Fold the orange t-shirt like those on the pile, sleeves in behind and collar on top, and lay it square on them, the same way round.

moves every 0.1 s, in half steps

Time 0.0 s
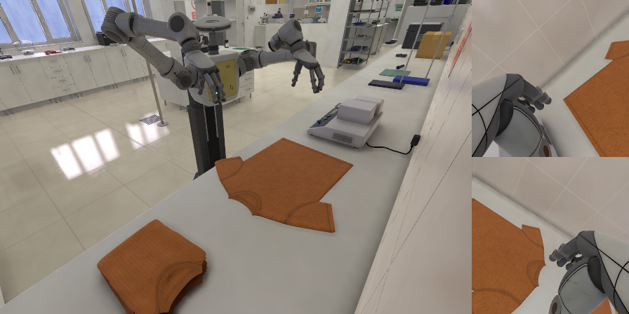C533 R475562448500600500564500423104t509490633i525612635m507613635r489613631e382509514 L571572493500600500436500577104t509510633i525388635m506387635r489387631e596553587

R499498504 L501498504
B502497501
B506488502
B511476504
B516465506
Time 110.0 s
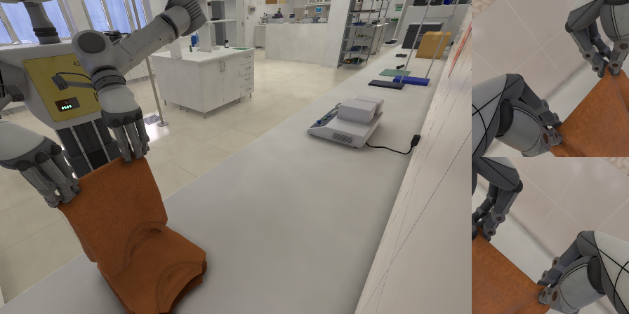C533 R421565327515599500592486462000t517539635i526553636m505556637r489552631e301526329 L438565356506599489440512579000t517458634i526444636m504446636r489449631e460501462

Rt507546474 Lt506457475
Rt507546474 Lt506457475
Rt507546474 Lt506457475
Rt507546474 Lt506457475
Rt507546474 Lt506457475
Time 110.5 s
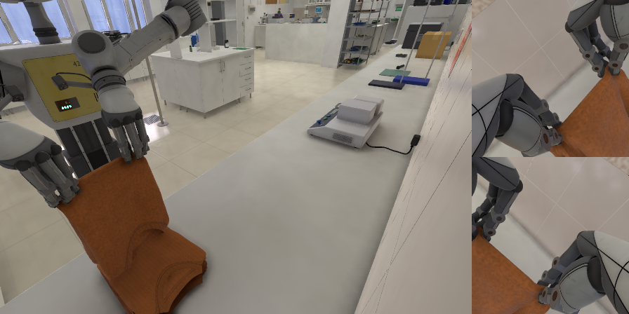C533 R421565327515599500592486462000t517539635i526553636m505556637r489552631e301526329 L438565356506599489440512579000t517458634i526444636m504446636r489449631e460501462

Rt507546474 Lt506457475
Rt507546474 Lt506457475
Rt507546474 Lt506457475
Rt507546474 Lt506457475
R501498504t507546474 L501498504t506457475
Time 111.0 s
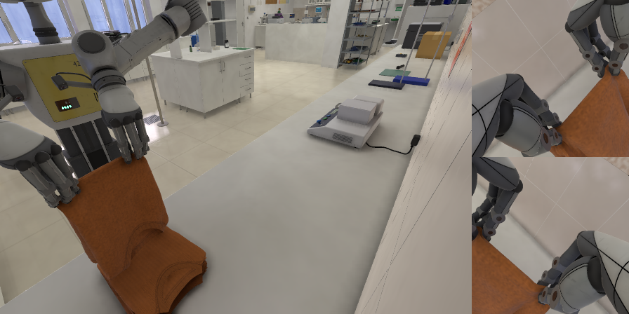C533 R421565327515599500592486462000t517539635i526553636m505556637r489552631e301526329 L438565356506599489440512579000t517458634i526444636m504446636r489449631e460501462

R502498501t507546474 L504496501t506457475
R508496498t507546474 L510496499t506457475
R512496497499502498500t507546474 L514496496t506457475
R517496495t507546474 L519496495499502498500t506457475
R523494492t507546474 L525496491498504499500t506457475
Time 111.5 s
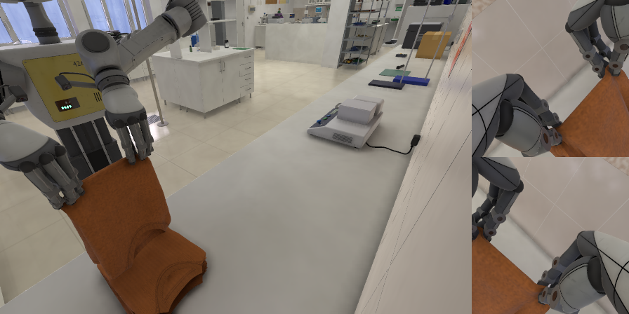C533 R424565326515599500591486462000t517539635i526553636m505556637r489552631e303527329 L442564354507599489441513580000t517458634i526444636m504446636r489449631e461502461

R527494486498502499500t507546474 L532494487498504499500t506457475
R533494485498504499500t507546474 L537494484t506457475
R538494479498504499500t507546474 L542494478498504499500t506457475
R544494478497504497500t507546474 L547496475497504497500t506457475e497510490
R547494475497504497500t507546474 L552496471497504497500t506457475
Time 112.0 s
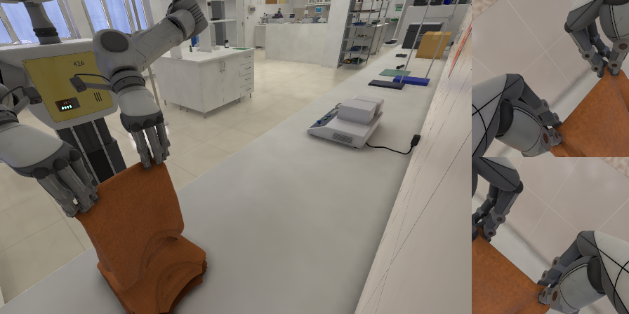C533 R434564320517599498590484459000t517539635i526553636m505556637r489552631e313528329 L453564347508599488443515581000t517458634i526444636m504446636r489449631e461504461

R549496473497504497500t507546474 L554494469497504497500t506457475
R550496470497504497500t507546474 L554496469497504497500t506457475
R550496470497504497500t507546474e555504510 L554498469497504497500t506457475
R549496468497504497500t507546474e559500513 L555498467497504497500t506457475
R549498468497504497500t507546474 L555498465497504497500t506457475
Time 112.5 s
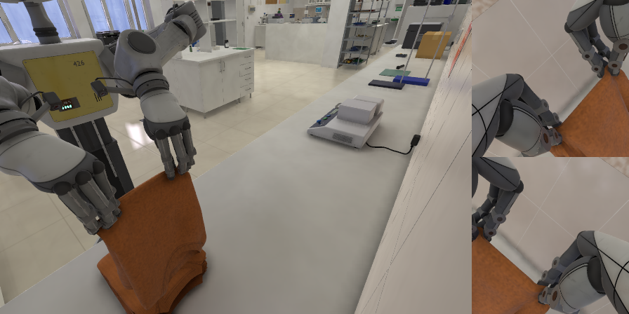C533 R448564310518598496588482456000t517539635i526553636m505556637r489552631e326529331 L468564338509599486447517583000t517458634i526444636m504446636r489449631e460508456

R551500466497504497500t507546474 L554500463497504497500t506457475
R552500463497504497500t507546474 L556500460497504497500t506457475e478528456
R546504465497504497500t507546474 L552504463497502497500t506457475e474528457
R543504468t507546474 L546504469495502497500t506457475e475530455
R536508474495502497500t507546474 L537508476495502495500t506457475
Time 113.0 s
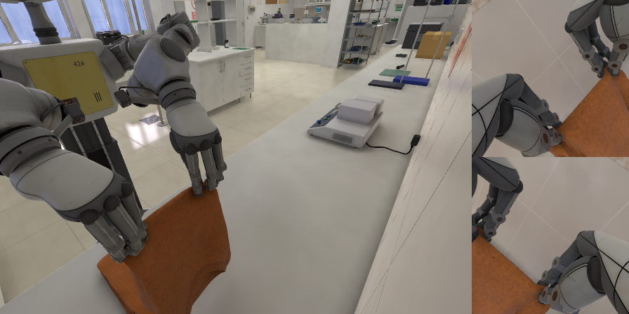C533 R461565300520598495587480454000t517539635i526553636m505556637r489552631e341530337 L482565327511598484449519584000t517458634i526444636m504446636r489449631e455514448

R528512482495502495500t507546474 L530512480497500495500t506457475
R521520486t507546474 L523520486497500495500t506457475
R515526488497500497500t507546474 L518526489t506457475
R512528493497500497500t507546474 L513528494497500497500t506457475
R509524495497500497500t507546474 L510524497t506457475
